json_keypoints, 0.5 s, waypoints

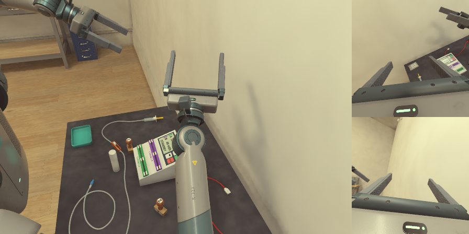R 652 -3 417, 51 73 46, 82 -57 1, 128. L 521 318 384, 79 -35 -50, -46 -88 -11, 128. Base. Camera 304 -548 708, 36 70 -62, 89 -46 0
{"right": {"points": [590.9, -90.8, 361.6, 591.1, 39.2, 416.0, 712.4, -45.6, 417.1]}, "left": {"points": [425.8, 360.3, 443.3, 486.9, 253.2, 375.1, 555.0, 383.5, 392.0]}, "base": [0.0, 0.0, 0.000]}

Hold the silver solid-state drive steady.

{"right": {"points": [629.0, -6.9, 343.5, 587.2, 123.5, 377.2, 724.0, 75.6, 407.1]}, "left": {"points": [425.8, 360.5, 443.2, 486.9, 253.3, 374.9, 555.1, 383.6, 392.0]}}
